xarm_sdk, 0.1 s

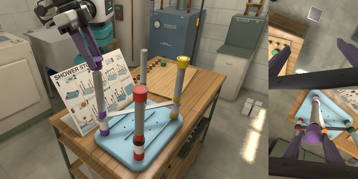R 297 -755 376, 34 -1 -94, 6 100 1, 48. L 420 308 340, 0 0 -100, 0 100 0, 128. Base. Camera 504 -1269 618, -12 82 -55, 99 15 0
right.set_servo_cartesian([296.6, -755.2, 375.5, 179.5, 20.0, 176.6])
right.set_gripper_position(320)
left.set_servo_cartesian([420.0, 307.9, 340.4, 180.0, 0.0, -179.9])
left.set_gripper_position(850)
base.move(0.0, 0.0, 0.0)

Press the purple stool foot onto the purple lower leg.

right.set_servo_cartesian([296.5, -754.2, 372.5, 179.5, 20.0, 176.5])
right.set_gripper_position(254)
left.set_servo_cartesian([419.8, 308.0, 340.4, 180.0, 0.0, -179.9])
base.move(0.1, 0.0, 0.0)
